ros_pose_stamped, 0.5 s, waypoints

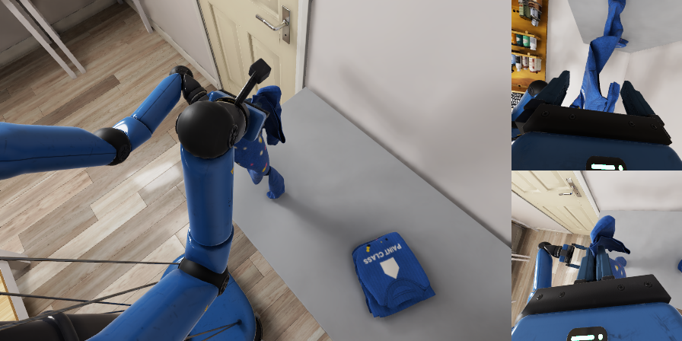R 540 57 517, 58 42 -70, 41 -89 -20, 8. L 535 227 245, 3 -95 -31, 100 3 -1, 94. Base. Camera 352 -263 985, 21 39 -90, 78 -62 -9
right_pose: {position: {x: 0.5399, y: 0.0572, z: 0.5173}, orientation: {x: -0.908, y: -0.158, z: -0.348, w: 0.173}}
right_gripper: {position: 0.0080}
left_pose: {position: {x: 0.5353, y: 0.2275, z: 0.2449}, orientation: {x: 0.562, y: 0.581, z: -0.412, w: 0.421}}
left_gripper: {position: 0.0940}
base: {forward: 0.0000, left: 0.0000, turn_left: 0.000}

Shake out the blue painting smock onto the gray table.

right_pose: {position: {x: 0.5397, y: 0.0571, z: 0.5177}, orientation: {x: -0.907, y: -0.159, z: -0.348, w: 0.174}}
right_gripper: {position: 0.0047}
left_pose: {position: {x: 0.5355, y: 0.2281, z: 0.2453}, orientation: {x: 0.562, y: 0.581, z: -0.411, w: 0.421}}
base: {forward: 0.0000, left: -0.0001, turn_left: 0.000}
